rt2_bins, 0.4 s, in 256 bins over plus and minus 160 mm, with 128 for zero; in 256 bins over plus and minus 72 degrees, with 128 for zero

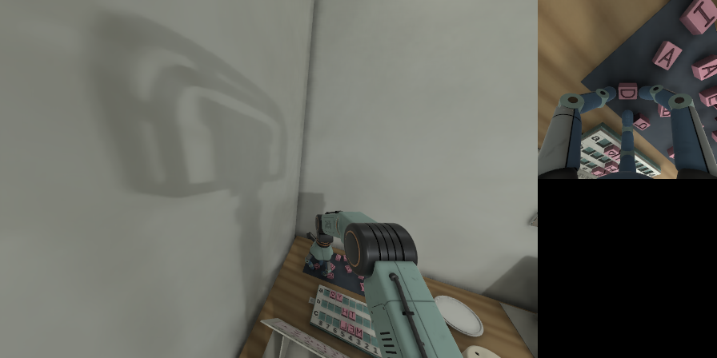R 607 -64 22, 0 0 -100, -14 -99 0, 38, tips 0 -27 146, 24 14 146, -23 14 147. Base. Camera 65 203 742, 90 -7 -44, -7 -100 0

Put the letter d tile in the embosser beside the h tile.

0 128 128 128 128 128 128 204 128 131 128 125 126 127 132 125 127 128 128 128
